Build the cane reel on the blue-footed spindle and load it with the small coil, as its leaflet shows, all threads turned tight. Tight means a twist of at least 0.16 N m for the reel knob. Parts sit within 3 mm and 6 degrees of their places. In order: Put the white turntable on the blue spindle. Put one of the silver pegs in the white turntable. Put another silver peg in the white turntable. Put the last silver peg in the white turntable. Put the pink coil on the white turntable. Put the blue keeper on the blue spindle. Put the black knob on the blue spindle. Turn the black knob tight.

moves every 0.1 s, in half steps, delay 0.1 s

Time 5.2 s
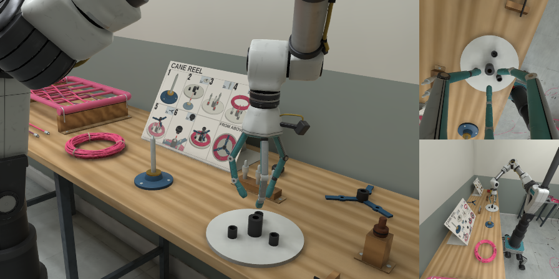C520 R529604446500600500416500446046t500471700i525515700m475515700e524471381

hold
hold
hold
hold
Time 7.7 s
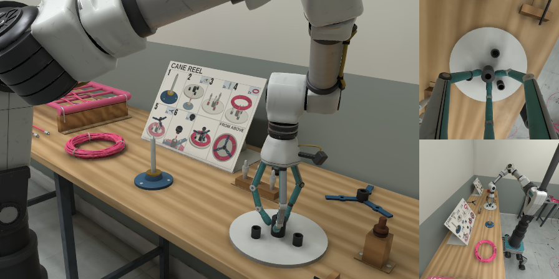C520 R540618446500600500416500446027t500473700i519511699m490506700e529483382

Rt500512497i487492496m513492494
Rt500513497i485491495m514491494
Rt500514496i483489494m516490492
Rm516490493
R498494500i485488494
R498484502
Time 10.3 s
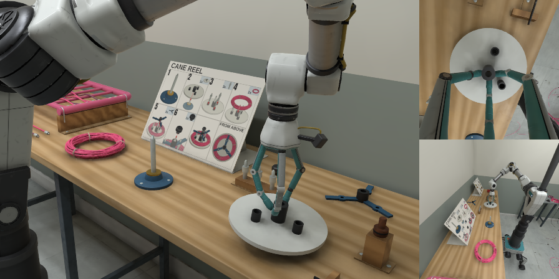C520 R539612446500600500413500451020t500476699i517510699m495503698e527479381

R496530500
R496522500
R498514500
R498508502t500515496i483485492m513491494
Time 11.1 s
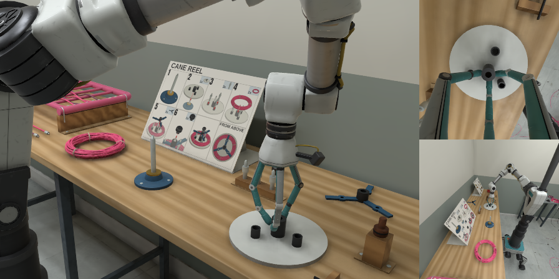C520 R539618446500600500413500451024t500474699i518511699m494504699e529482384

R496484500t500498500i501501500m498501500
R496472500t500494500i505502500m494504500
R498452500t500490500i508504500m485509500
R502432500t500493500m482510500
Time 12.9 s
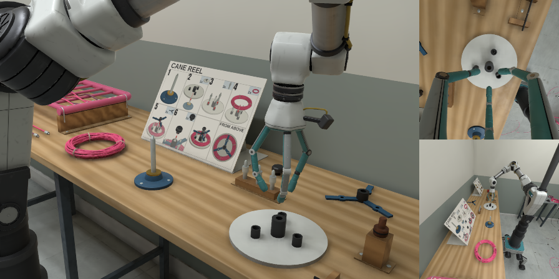C520 R540599446500600500413500451050t500469699i527516699m473516700e524474375

R499498478500506500500 B499498512
R502498472500508500500 B499498514
R504498468500508500500 B499498516
R504496462500508498500 B499498517
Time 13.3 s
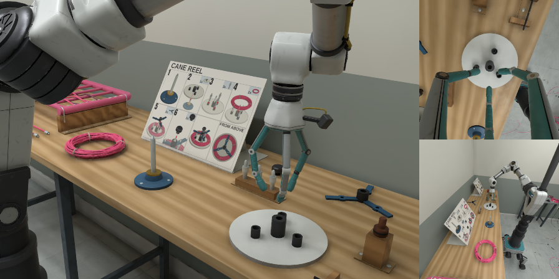C520 R540599447500600500413500451050t500469699i527516699m473516700e525475375

R504496460498510498500 B498498519
R505496456498510498500 B498497521
R503498452498512500500 B498497523
R505498450500512500500 B498497523
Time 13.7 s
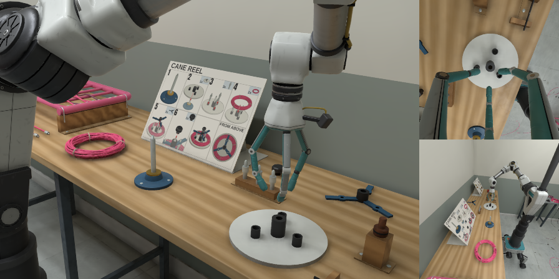C520 R540599447500600500413500450050t500469699i527516699m473516700e526475375

R505500446500512500500 B498497524
R505496446500512500500 B498497525
R505498446500514500500 B498497525
R505498446500514500500 B498497525
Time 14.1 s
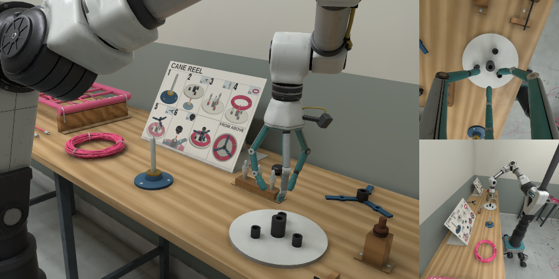C520 R540599447500600500414500450050t500469699i527516699m473516700e529476373

R505498446500514500500 B498497525
R505498446498512500500 B498497525
R505498448498512500500 B498497523
R505496450498512500500 B498497522
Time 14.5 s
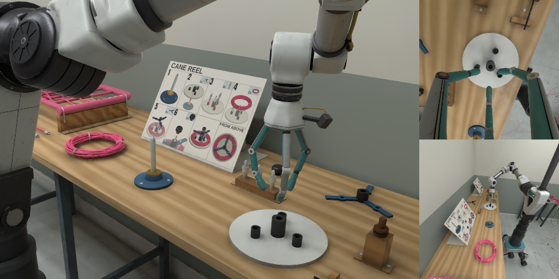C520 R540599447500600500413500450050t500469699i527516699m473516700e531478372

R505496454500512500500 B498497521
R505496458500510500500 B498497519
R504498462500510500500 B499498517
R502498464 B499498515
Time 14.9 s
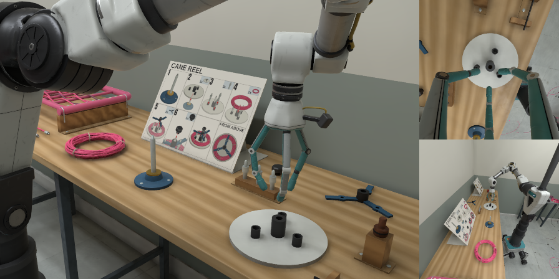C520 R540599447500600500413500450050t500469699i527516699m473516700e532478371

R502498470498508500500 B499498513
R500498474 B499499511
R501498478500506500500 B499499509
R499498486 B499499506
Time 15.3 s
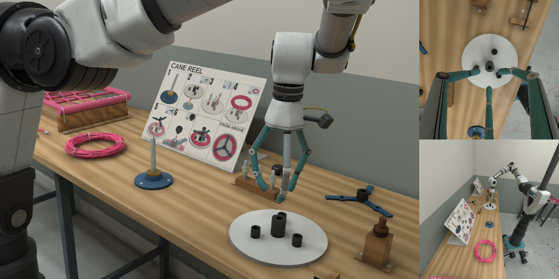C520 R540599446500600500413500450050t500469699i527516699m473516700e533478371

hold
R498498494
hold
hold
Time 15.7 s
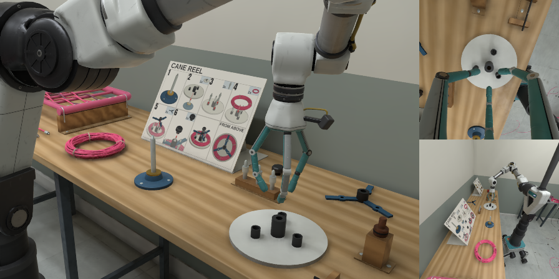C520 R540599446500600500413500451050t500469699i527516699m473516700e533478370

hold
R496498500
R494498502500498500500e506516494
R488500505500494502500e511530491
R483504509500490502500e517548485
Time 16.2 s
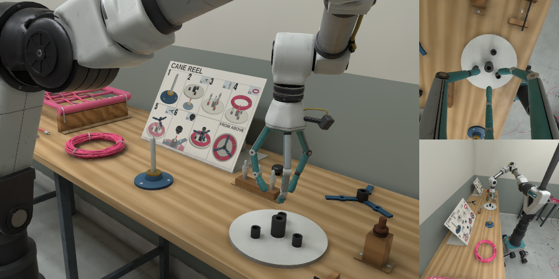C520 R540599446499600500413500450050t500469699i527516699m473516700e533479370

R479506511500488504500e523570481
R477506515500484504500e527592478
R477504517500484504500e528608472
R481502515500484502500e526626469
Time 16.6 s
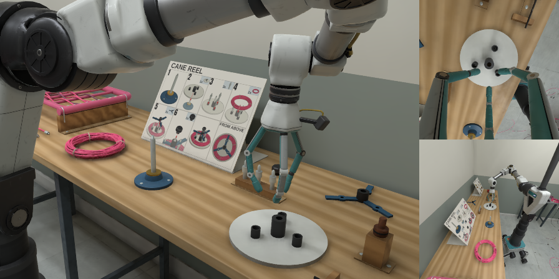C520 R537600448497600500417498445050t500469699i527516699m473516700e536487368

R489500513500486500500e522640471
R497498510500490498500e516646471
R506498504502494496500e506652472
R512496497e498648472
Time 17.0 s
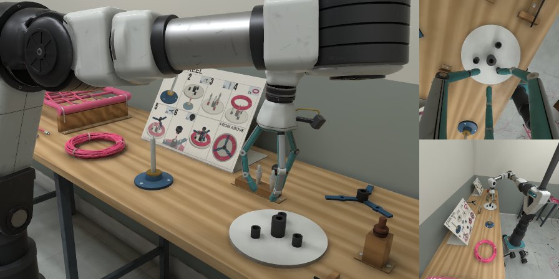C520 R536600450497600500421498439050t500469699i527516699m473516700e539506363

R517496491500504496500e489644475
R519498485500508496500e483634481
R519498481498510496500e479624483
R515498479498512496500e479602489
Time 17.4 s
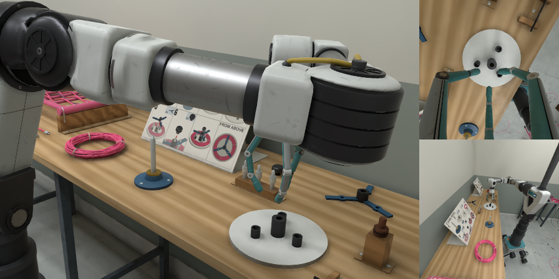C520 R539600448499600501420500440050t500469699i527516699m473516700e538533359

R513500477498510498500e479582491
R509500483498508498500e482560493
R505500488e488536495
R500498494
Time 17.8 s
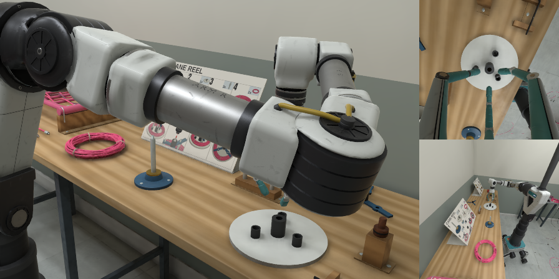C520 R541601445499600500417500444050t500469699i527516699m473516700e536542358

hold
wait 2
R498508500t500502500i499499500m502499500e498500496
R498522500t500503500i496498500m505497499e498492494
R498540502500502500500t500510497i488493497m513492496e499488490
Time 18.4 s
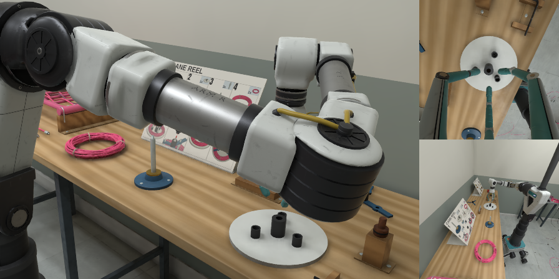C520 R542601445500600500417500444048t500470699i527515699m474515700e535544357

R496554502t500502500i498499500m503499500e497494490
R496564502t500497501i504502501m495503501e492512492
R498566502t500498502i501501502m498501502
R498560500t500504501i497498501m503498501
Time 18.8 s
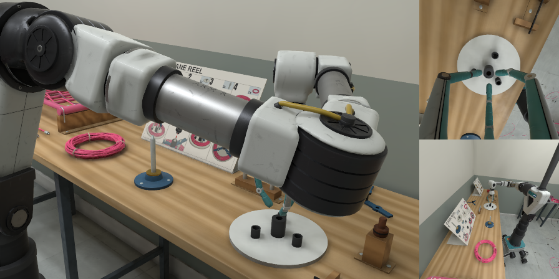C520 R542610445500600500416500445042t500472699i524514699m477513699e535543357

R498548500t500505500m504498500
Rt500506500i496497500m504498500
R496514500t500506500i495497500m505497500
Rt500506500
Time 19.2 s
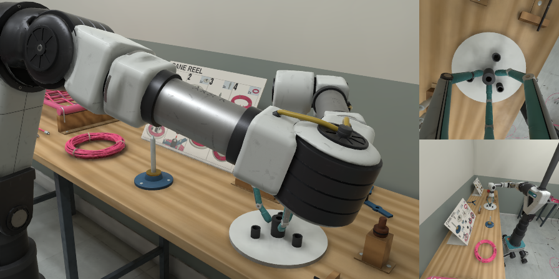C520 R542617445500600500416500445030t500478700i518510700m481511700e534546356

Rt500502500i499500500m501499500
Rt500509497i490494496m510494496
Rt500517494i480488492m520488492
Rt500523491i474485488m527485488
hold
Rt500520493i475484489
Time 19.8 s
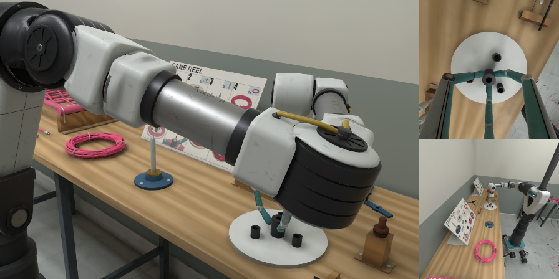C520 R542618445500600500416500445025t500481699i516510699m483510699e534546356

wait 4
R498498502
hold
hold
Rt500513496i483488493m519489493
hold
hold
R498484504
R494466506
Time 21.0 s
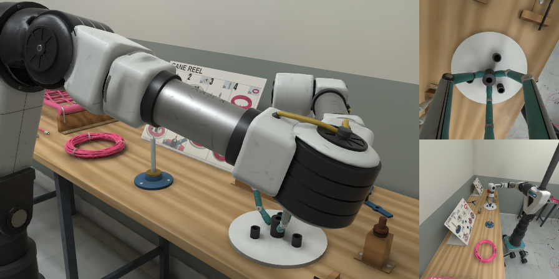C520 R542618445500600500416500445026t500481699i516510699m483510699e534546356

R479444517500502500500
R462426530500504500500t500516495i479488492m521487491
R445422543500506500500t500518494i476486490m523485490
R437426552500506500500t500520493i474485489m526484488e518528559
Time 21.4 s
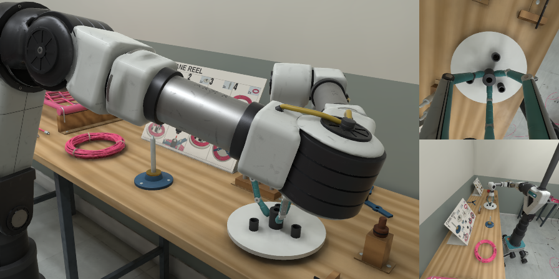C520 R540612447500600500416500446026t500481699i517509699m484511699e536543358

R428432558500508500500e511568579
R416432569500508500500e512580603
R407430579500512500500e517558621
R397430586500512500500e522528634
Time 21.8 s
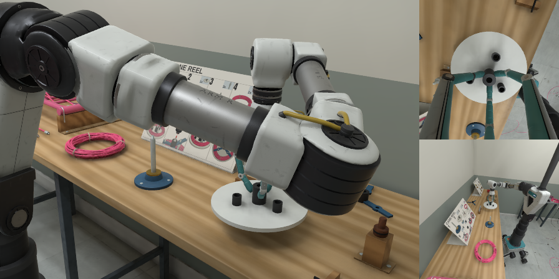C520 R528600457500600500414500450025t500481699i516509699m484511699e539552375

R395434588500516500500e522504638
R393436588500516500500e520488641
R391440588500518500500e513476643
R390442590500520500500e509464643
